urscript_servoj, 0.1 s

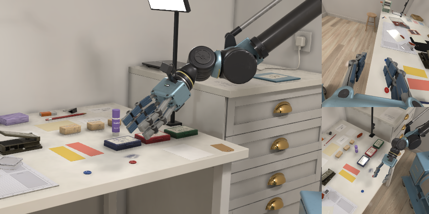R joints -101 11 129 37 48 132, 11 680 133, -57 58 -58, 71 70 -1, 60. Camera -1314 484 492, 97 10 -22, 11 -99 3
servoj([-1.7622, 0.2000, 2.2464, 0.6473, 0.8292, 2.2956])
rq_move(127)

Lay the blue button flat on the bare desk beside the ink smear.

servoj([-1.7731, 0.3121, 2.2780, 0.5966, 0.7793, 2.3680])
